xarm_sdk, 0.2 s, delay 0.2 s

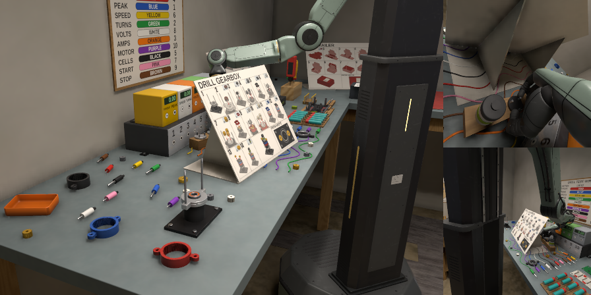R 144 531 38, 0 0 -100, -96 29 0, 19, tips 22 29 129, 23 82 131, 8 52 82, -13 50 73. Base. Camera -1112 997 443, 88 -32 -34, -34 -94 1
arm.set_servo_cartesian([143.7, 531.0, 37.6, -180.0, -0.1, -106.6])
arm.set_gripper_position(143)
arm.move_thumb(22.5, 28.6, 129.3)
arm.move_index(23.2, 81.7, 130.9)
arm.move_middle(7.6, 52.3, 82.2)
arm.move_ring(-13.2, 50.0, 72.6)
base.move(0.0, 0.0, 0.0)

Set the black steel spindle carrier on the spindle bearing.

arm.set_servo_cartesian([143.9, 530.8, 41.6, -180.0, 0.0, -106.5])
arm.set_gripper_position(35)
arm.move_thumb(22.4, 36.6, 126.3)
arm.move_index(24.2, 72.7, 127.9)
arm.move_middle(7.8, 53.3, 78.6)
arm.move_ring(-14.2, 51.0, 69.1)
base.move(0.4, 0.0, 0.0)
